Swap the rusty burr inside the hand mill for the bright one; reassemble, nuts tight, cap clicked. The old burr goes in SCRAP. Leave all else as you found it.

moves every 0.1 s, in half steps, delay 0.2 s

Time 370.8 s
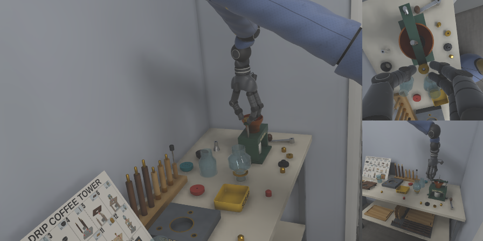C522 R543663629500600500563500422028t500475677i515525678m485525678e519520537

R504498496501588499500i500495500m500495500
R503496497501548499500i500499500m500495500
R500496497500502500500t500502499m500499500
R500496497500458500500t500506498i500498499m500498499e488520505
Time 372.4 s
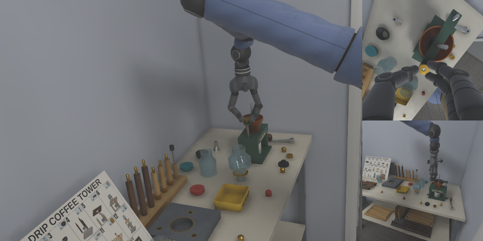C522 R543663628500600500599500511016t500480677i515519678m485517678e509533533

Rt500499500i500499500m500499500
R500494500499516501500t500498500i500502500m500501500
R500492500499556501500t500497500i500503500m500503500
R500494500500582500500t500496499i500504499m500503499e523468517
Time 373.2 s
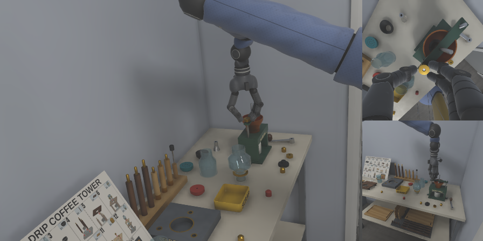C522 R542663629500600500600500509026t500475676i515524678m485523678e510532533

R503498500501602499500
R504498499501604499500t500505500i500494500m500496501e533466518
R503498497501606499500
R506498497501606499500t500505500m500495500
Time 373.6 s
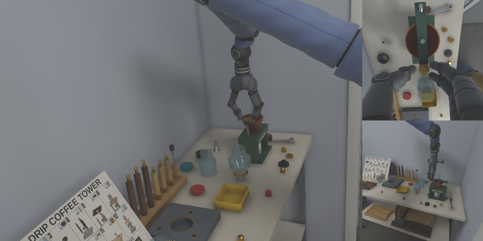C522 R543663629500600500579500439029t500474677i515525678m485526678e516523536

R503498497503602500500m500494500e537468523
R503498497503594500500t500501500i500500499m500494500
R503498497500560500500m500494500
R503498497500522500500m500494500
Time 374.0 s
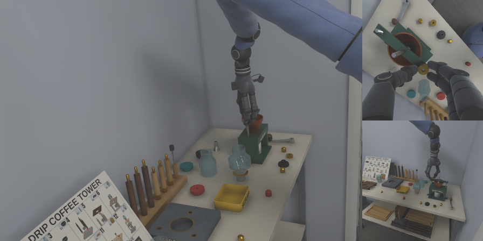C522 R543663629500600500514500401020t500478677i515520679m485521678e524514538

Rt500506498i500497500m500498499
Rt500510497i500494499m500496498
hold
Rt500509497m500495498
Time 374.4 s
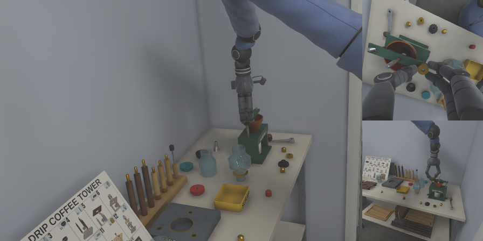C522 R543663629500600500487500401019t500477677i515520678m485517679e527511539

R502496496500480500500t500510496i500494498m500494497
R500496497500446500500i500493498m500493497
R500496497500418500500t500511496
R500494497500402500500i500492497e466546498
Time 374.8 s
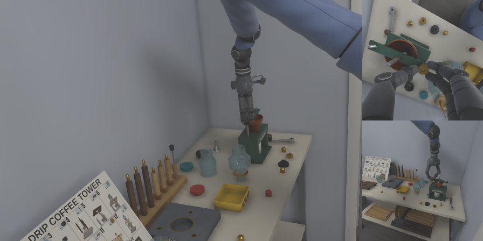C522 R543663629500600500498500400017t500479677i515519678m485516678e526512539

R500494497499396501500
R500494497499394501500
R500494497500396500500e470550500
R500494497500398500500
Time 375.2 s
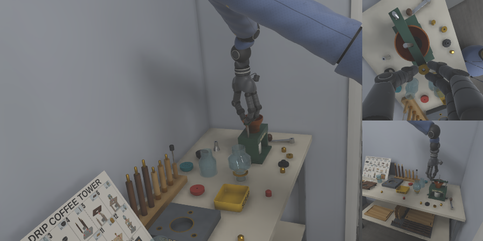C522 R543663629500600500564500423016t500479677i515519678m485517678e519520537

R502494496499398501500
R502494496499400501500e479544503
R501494499499400501500
R501494499500398500500
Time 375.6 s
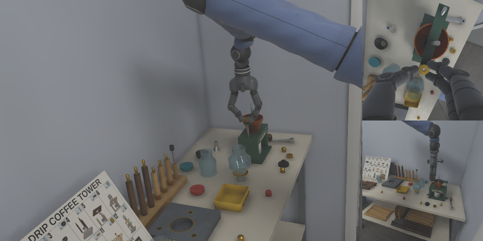C522 R543663628500600500599500489016t500480677i515520678m485517678e511529534

R501494499500404500500t500507498i500493498m500493498e483542505
R501494499499440501500t500503499i500497499m500497499
R500494500499482501500t500499500i500501500m500501500
R500492500501530501500t500498500i500502500m500502500
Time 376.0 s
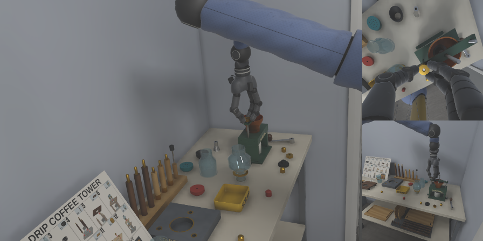C522 R543663628500600500583500555017t500480677i515520678m485518678e506538532

R500492500501566501500t500497500i500503500m500503500
R500492500500588500500t500496500i500504500m500503500
R503494500501596499500t500496500i500505500m500504499e528464515
R501496499501600499500i500502500m500504499
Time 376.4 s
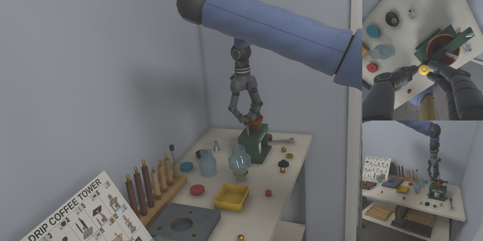C522 R542663628500600500595500530023t500477677i515523678m485522679e508536533

R501496499503600500500
R501498499503600500500m500501500
R503498497500602500500e533466521
R504498499500604500500t500506500i500495500m500495500
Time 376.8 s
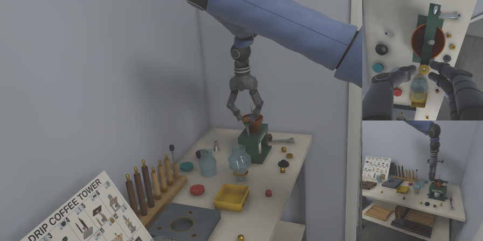C522 R542662629500600500591500458029t500474677i515526678m485526678e513527534

R504498499501606499500
R503500497501604499500t500506500i500495500m500495500e537466520
R502498496503602500500t500501500i500494500m500495500
R503496497503586500500i500499500m500495500
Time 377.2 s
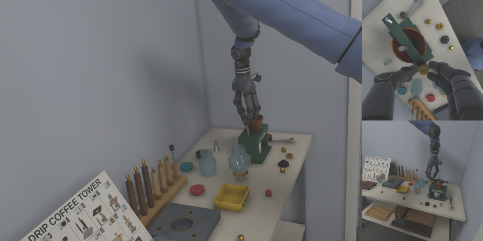C522 R543663629500600500536500407021t500478677i515522678m485522678e520519537

R503496497500544500500m500495500
R503498497500496500500t500501499m500495500
R500496497500454500500t500505498i500496499m500499499
R500496497500426500500t500509497i500493498m500497498
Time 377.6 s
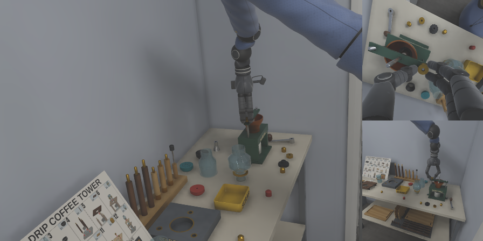C522 R543663629500600500489500401019t500477677i515520679m485517678e527512539

R501496499500406500500t500512496i500491497m500495497e467544500
R501496499500398500500i500491497
R500496497499396501500i500490497m500494498
R502494496499396501500e470548500
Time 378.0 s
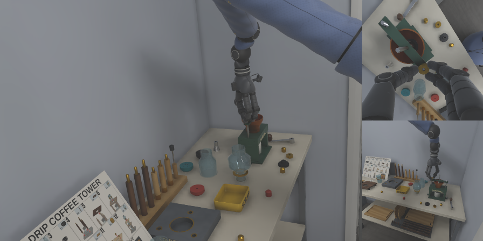C522 R543663629500600500545500411016t500480677i515520678m485516678e521517537

R503496497500396500500
R501496499500398500500
R501494499499400501500e478546506
R501494499499400501500
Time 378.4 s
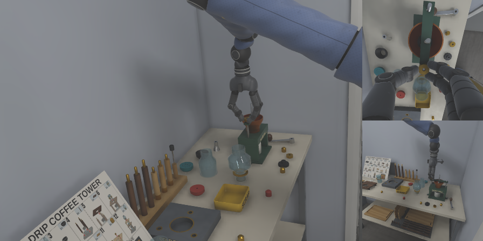C522 R542663628500600500594500467016t500480676i515520679m485517678e513527534

R501494499499400501500e483542505
R501494499500400500500t500508497i500491497
R500494500500430500500t500504499i500496499m500497499
Rt500499500i500501500m500501500
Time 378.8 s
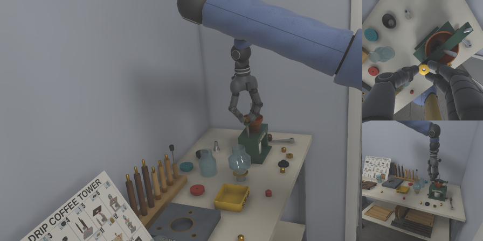C522 R543663628500600500592500539016t500480676i515520679m485517678e508536533

R499492501500520503500t500498500i500502500m500502500
R499492501501560501500t500497500i500503500m500503500e520472516
R501494501501584501500t500496500i500504500m500503500e525464515
R500494500501596501500t500495500m500505500
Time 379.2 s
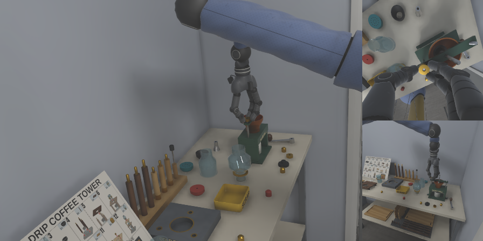C522 R543663628500600500588500548020t500478677i515522679m485520678e506539532

R501496499500600500500t500497500i500502499m500504499
R501496499501600499500e529464517
R503496500501602499500m500501500
R501496499503604500500
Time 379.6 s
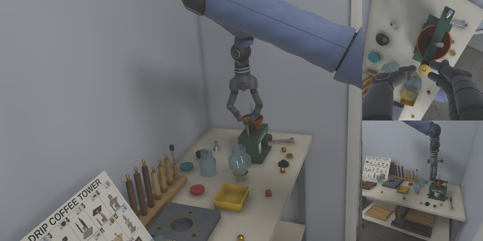C522 R542663629500600499598500480029t500474677i515525678m485525678e511530534

R504498499501604499500t500506500i500495500m500496500
R503500497501604499500m500495500e534468523
R504498499501604499500t500506500m500495500
R503498497503604500500t500501500i500495500m500495500
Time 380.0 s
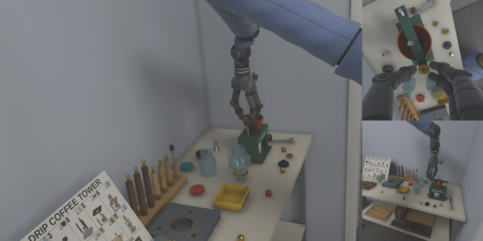C522 R543663629500600500556500417025t500476677i515523678m485524678e517521536

R504498496501592501500i500501500m500495500
R503496497500552500500i500501500m500495500
R503496497500506500500m500495500
R500496497500462500500t500504498i500498499m500499499e487522504
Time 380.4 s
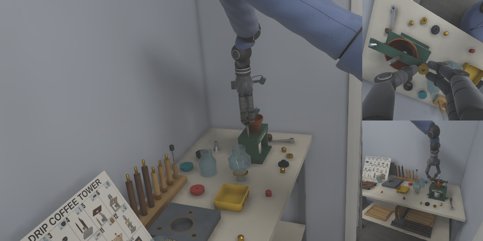C522 R543663629499600500490500400020t500477677i515521678m485518678e525513539

R500496497500430500500t500508497i500494498m500497498
R500496497500408500500t500511496i500492498m500495497
R500496497500398500500i500492498m500494498e466546498
R500496497500396500500t500510497
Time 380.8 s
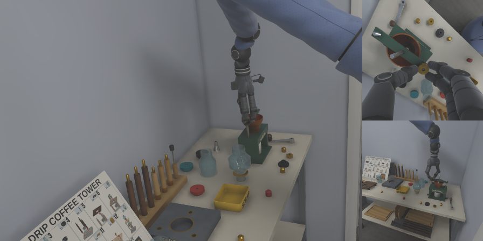C522 R543663629500600500524500403017t500479676i515521678m485516678e523515538

R503494497499396501500
R503494497499398501500i500491497m500493497
R503496497499398501500e474546502
R501494499500398500500
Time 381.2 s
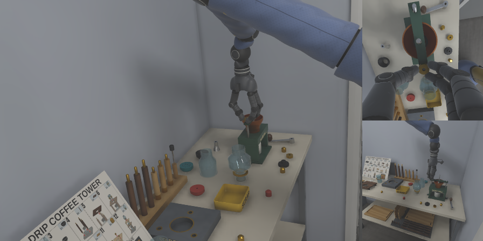C522 R542663629500600500585500447016t500480676i515521678m485517678e515524535

R501494499500400500500
R501494499499400501500e481546506
R501494499499400501500
R501494501499422501500e490530507
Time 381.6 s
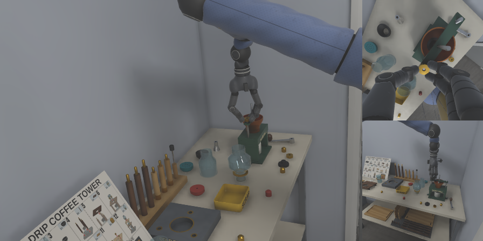C522 R543663628500600500598500518016t500480677i515521678m485517678e509534533

R500494500500460500500
hold
hold
R500494500501504501500t500506497i500494498m500494498
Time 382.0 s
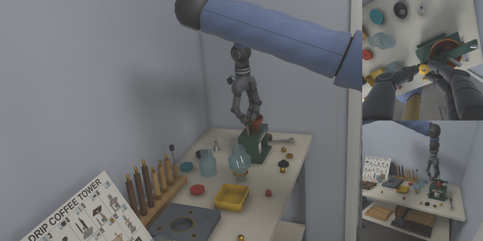C522 R543663628501600500580500560016t500480677i515520678m485517678e506539532

R500494500501512501500t500502499i500498499m500498499
R499492501501538501500t500499500i500501500m500501500
R499492501501568501500t500498500i500502500m500502500
R500492500500588500500t500497500i500504500m500503500e525466515
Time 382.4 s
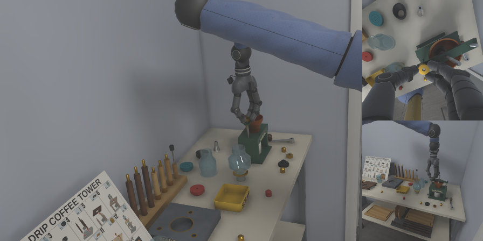C522 R543663628500600500584500554017t500479677i515521678m485517678e506539532

R501494499500598500500t500496500i500505500m500503499e529460517
R501496499501600501500t500496500m500505499
R501496499503600500500i500501500m500504500
R501496499501602499500
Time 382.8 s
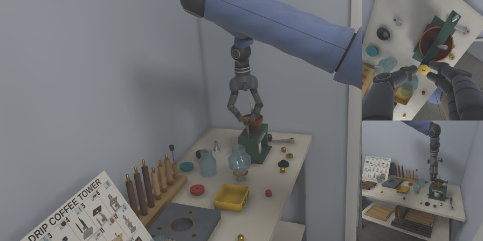C522 R542662628500600500600500492025t500476677i515525678m485522678e510531534

R501498499501604499500e533466521
R503498500501604499500t500505500i500495500m500496500
R504498499500604500500m500495500
R506498497500604500500t500505500i500495500
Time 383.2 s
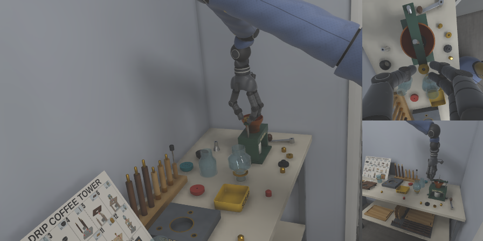C522 R542663629500600500567500426029t500474677i515525678m485525678e516523535

R504498496501602499500t500501500i500495500m500495500e539468522
R503498497501582499500i500495500m500495500
R502496496501540499500i500495500m500495500
R503496497501492499500i500501500m500495500
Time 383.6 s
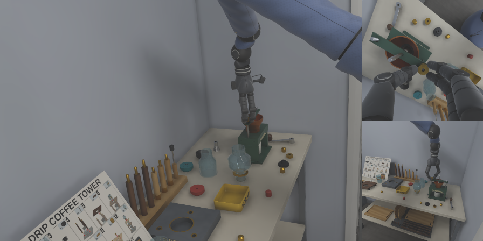C522 R543663629500600500498500400020t500477677i515520678m485519678e524514538

R500496497500450500500t500504498i500498499m500499499
R499498499500422500500t500508497i500495498m500497498
R501496499499406501500t500511496i500491497m500496498e469544501
R500496497499398501500t500511497m500494498
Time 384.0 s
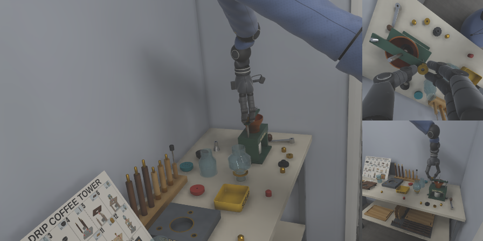C522 R543663629500600500512500401018t500477677i515519678m485516678e524514538

R500496497499396501500t500510497i500491497
R502494496500396500500t500509497e472546499
R502494496500398503500i500490497
R502496496499398501500
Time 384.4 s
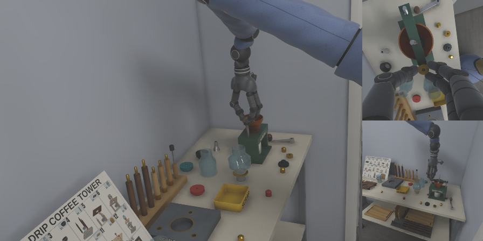C522 R543663629501600500577499436016t500479676i515519678m485517678e516523535

R501494499500398500500
R500494497500400500500e480542502
R500494497499400501500
R501494499499402501500t500507498i500491497m500494498
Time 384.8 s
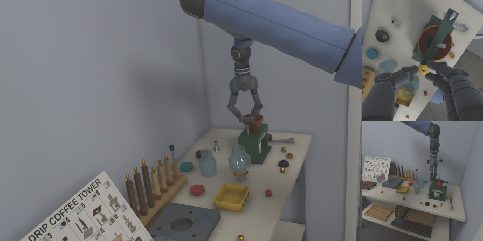C522 R543663628500600500600500506016t500479676i515519679m485517678e509532533

R501494499499434501500t500503499i500496499m500497499
R500494497500478500500t500499500i500501500m500501500
R499494499501526501500t500498500i500502500m500502500
R499492499501562501500t500497500i500503500m500503500
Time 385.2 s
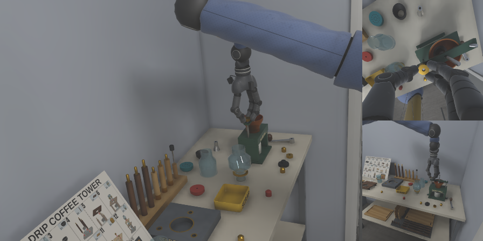C522 R543663628500600500581500558017t500479677i515520679m485517678e506540532

R500494500500586500500t500496500i500503500m500503500e526466520
R503496500500596500500i500505499m500505499
R503496500501600501500m500505499
R501496499503600500500t500499500i500502499m500503499e529464517
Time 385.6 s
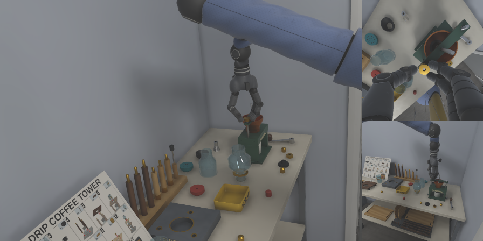C522 R542662628500600500599500515025t500475677i515523679m485522679e508535533

R501496499501602499500i500499500m500501500
R501496499501604499500i500499500
R504498499501604499500t500505500i500495500m500496500
R504500499503604500500i500495500m500496500e537466523
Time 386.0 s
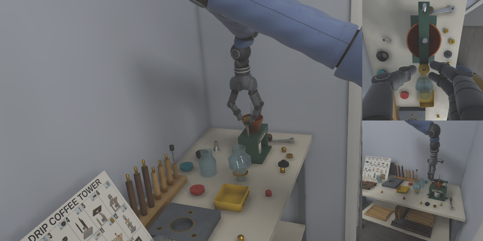C522 R542662629500600500582500443029t500474677i515526678m485526678e514525535

R504498499503604500500t500505500i500495500m500496500
R504498496500602500500t500501500i500495500m500496500
R504496496500588500500i500501500m500496501
R503496497501548499500i500501500m500496500
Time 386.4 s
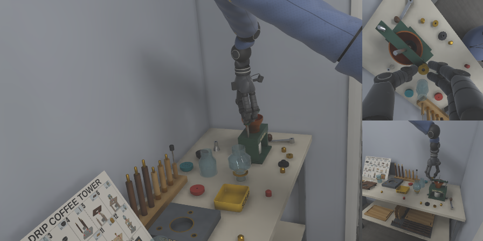C522 R543663629500600500519500402021t500477677i515521678m485522678e521517537

R503496497501502499500t500501499m500495500
R500498497500458500500m500494500
R500496497500428500500t500502499i500499500m500499500
R500496497500408500500t500506498i500497499m500499499e470542500
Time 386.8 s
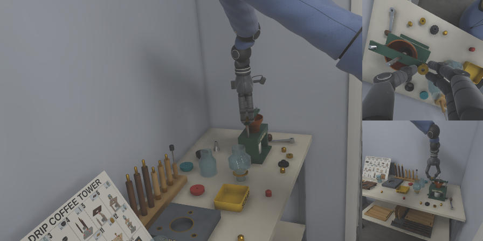C522 R543663629500600500495500400020t500476677i515521678m485517678e525513538

R500496497499398501500t500509497i500494498m500496498
R501496499499394501500t500511496i500492497m500494497
R503496497500396500500t500509497
R503494497500398500500m500493497e473548500
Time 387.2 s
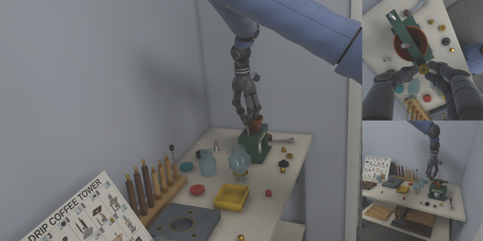C522 R543663629500600500560500420017t500479676i515521678m485516678e518520536

R503494497499398501500
R501494499499398501500
R501494499500400500500e479546503
R501494499500400500500
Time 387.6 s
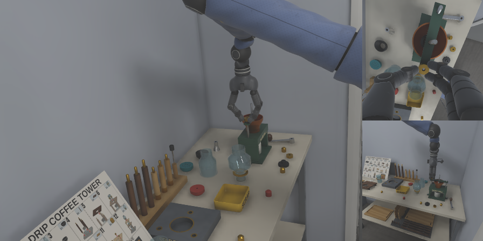C522 R543663628500600500599500483016t500479676i515520678m485516678e512529534

R501494499499400501500
R500494500499426501500t500504499i500496499m500497499
R500494500t500499500i500501500m500501500
R500492500501516501500t500498500i500502500m500502500
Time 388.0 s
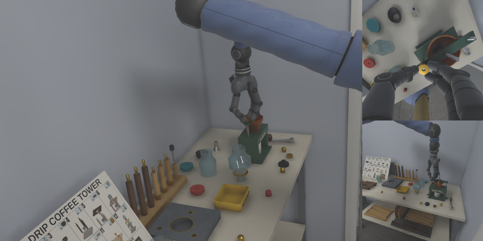C522 R543663628500600500585500552016t500479676i515520678m485516678e506538532

R499492501501556501500t500497500i500503500m500503500e516476512
R499492501501582501500t500496500i500504500m500503500e523464514
R500494500500594500500t500498500i500503500e525464515
R501496499501600499500i500501500
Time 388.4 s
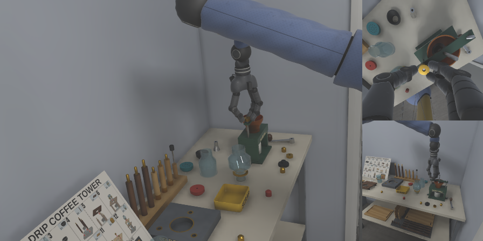C522 R543662628500600500594500535022t500477676i515523678m485521678e507538533

R501496499501600499500m500500499
R501496499501602499500e529464517
R501496499503602500500t500499500m500503500
R504498499503604500500t500504500i500495500m500496500
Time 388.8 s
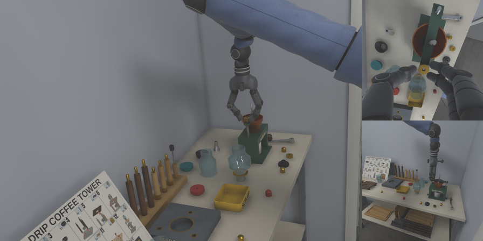C522 R543662629500600500593500463025t500475676i515525678m485521678e511529534

R504500499500606500500
R503500497500604500500t500504500i500495500m500496500e540464523
R504498496501602499500t500499500i500495500m500496500
R504496496501594499500t500502500i500499500m500499500
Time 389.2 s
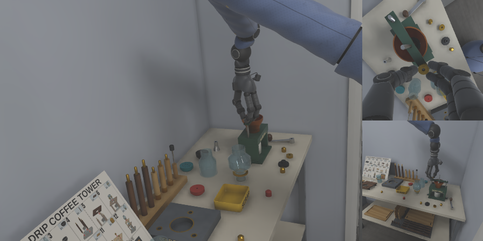C522 R543663629500600500541500409020t500478676i515521678m485519678e518520537

R503496497501560499500t500506498i500497499m500497499
Rt500511496i500496498m500495498
Rt500511496i500495498m500494498
R502496496500500500500t500511496i500494498m500494498
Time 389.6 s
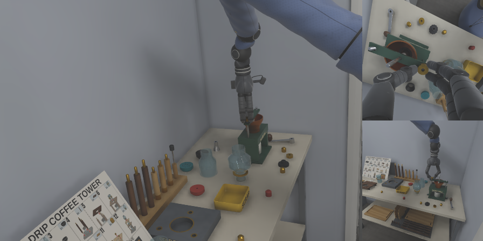C522 R543663629500600500487500401018t500477677i515519678m485517678e525513539

hold
hold
R503496497501462501500
R500496497500424500500
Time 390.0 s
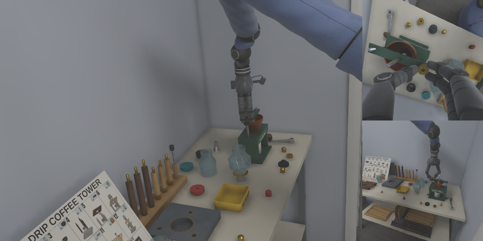C522 R543663629500600500486500401017t500478676i515519678m485516677e525513538

R500496497500404500500e469544501
R500496497499398501500
R500494497499396501500
R500496497500394500500
